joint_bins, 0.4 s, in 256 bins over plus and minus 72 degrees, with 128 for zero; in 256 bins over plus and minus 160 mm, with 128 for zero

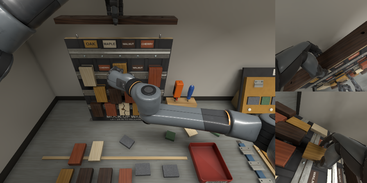R joints 59 45 -70 113 -21 -41 13, 613 74 377, 99 1 -14, 1 99 14, 32, tips 16 12 123, 26 78 125, 6 44 66, -13 41 58. L joints 100 43 -52 78 70 -98 51, 662 74 578, 0 0 -100, -100 0 0, 52, tips 17 -11 124, 27 -80 125, 6 -80 125, -16 -80 121. Torso joints 712. Base. Head 0 40. Camera 137 0 676, 76 0 -64, 0 -100 0

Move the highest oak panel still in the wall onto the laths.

124 144 123 154 152 119 129 45 128 128 128 128 128 128 128 129 127 128 129 127 128 127 128 127 128 128 127 99 129 129 128 128 128 128 128 128 128 128 128 128 127 128 128 128 128 128
